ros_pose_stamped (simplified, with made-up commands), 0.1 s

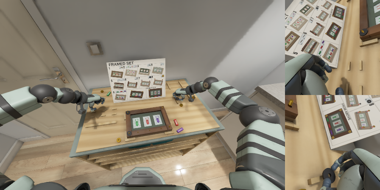R 613 -269 891, -1 0 -100, 68 73 -1, 12, tips 15 22 91, 15 56 92, 5 37 55, -8 34 50. L 480 267 973, -1 0 -100, -82 58 1, 24, tips 14 -14 91, 14 -64 91, 5 -37 62, -9 -34 55. Base. Head 0 47. Camera 134 0 1451, 68 0 -73, 0 -100 0
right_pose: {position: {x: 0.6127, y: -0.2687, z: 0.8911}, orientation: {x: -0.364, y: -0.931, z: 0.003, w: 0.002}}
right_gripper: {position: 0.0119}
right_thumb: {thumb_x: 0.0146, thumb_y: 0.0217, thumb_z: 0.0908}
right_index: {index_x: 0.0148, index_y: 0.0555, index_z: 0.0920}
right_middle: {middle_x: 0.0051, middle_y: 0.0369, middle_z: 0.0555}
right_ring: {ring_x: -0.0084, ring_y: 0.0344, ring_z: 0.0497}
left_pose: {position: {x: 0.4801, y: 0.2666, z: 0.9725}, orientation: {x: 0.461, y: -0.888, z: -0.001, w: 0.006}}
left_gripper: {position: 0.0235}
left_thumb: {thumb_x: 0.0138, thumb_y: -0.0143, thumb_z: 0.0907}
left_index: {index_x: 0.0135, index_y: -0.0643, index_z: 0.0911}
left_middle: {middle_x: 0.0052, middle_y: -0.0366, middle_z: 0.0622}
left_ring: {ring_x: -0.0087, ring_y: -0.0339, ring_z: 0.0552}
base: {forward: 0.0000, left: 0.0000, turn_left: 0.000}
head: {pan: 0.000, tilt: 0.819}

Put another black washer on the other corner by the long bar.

right_pose: {position: {x: 0.5795, y: -0.2196, z: 0.9029}, orientation: {x: -0.201, y: -0.979, z: 0.003, w: 0.005}}
right_gripper: {position: 0.0000}
right_thumb: {thumb_x: 0.0150, thumb_y: 0.0250, thumb_z: 0.0894}
right_index: {index_x: 0.0154, index_y: 0.0508, index_z: 0.0902}
right_middle: {middle_x: 0.0051, middle_y: 0.0368, middle_z: 0.0553}
right_ring: {ring_x: -0.0084, ring_y: 0.0344, ring_z: 0.0496}
left_pose: {position: {x: 0.4803, y: 0.2667, z: 0.9723}, orientation: {x: 0.461, y: -0.887, z: -0.003, w: 0.001}}
left_gripper: {position: 0.0236}
left_index: {index_x: 0.0136, index_y: -0.0639, index_z: 0.0911}
left_middle: {middle_x: 0.0052, middle_y: -0.0366, middle_z: 0.0617}
left_ring: {ring_x: -0.0087, ring_y: -0.0337, ring_z: 0.0549}
base: {forward: 0.0000, left: -0.0001, turn_left: 0.000}
